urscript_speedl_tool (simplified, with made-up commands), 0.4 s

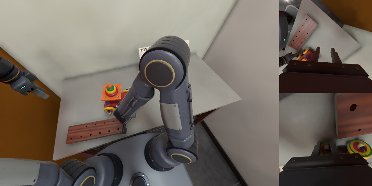R -78 640 279, -3 91 41, -100 0 -6, 30. L -444 398 273, 8 99 9, -75 0 66, 37. Base. Camera 670, 0 82 57, 100 0 0

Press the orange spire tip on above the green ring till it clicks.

right: speedl(in_tool([-0.013, -0.002, 0.004, -0.01, 0.00, -0.02]), a=5)
right: rq_move(186)
left: speedl(in_tool([0.000, 0.000, 0.000, 0.00, 0.00, 0.00]), a=5)
left: rq_move(170)
set_base([0.000, 0.000, 0.000])
